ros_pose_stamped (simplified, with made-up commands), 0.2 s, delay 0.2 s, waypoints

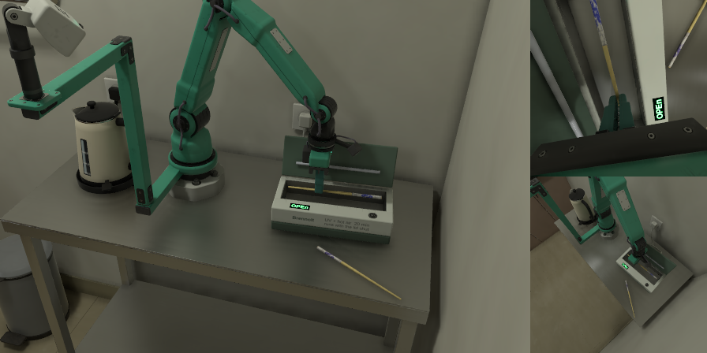R 371 -49 98, 2 0 -100, 9 -100 1, 4. Camera 532 -1130 852, -23 80 -56, 96 28 1
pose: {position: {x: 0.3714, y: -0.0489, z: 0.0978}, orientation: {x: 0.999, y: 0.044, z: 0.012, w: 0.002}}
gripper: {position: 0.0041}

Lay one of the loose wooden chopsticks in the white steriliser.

pose: {position: {x: 0.3714, y: -0.0488, z: 0.0518}, orientation: {x: 0.999, y: 0.043, z: 0.013, w: 0.003}}
gripper: {position: 0.0003}
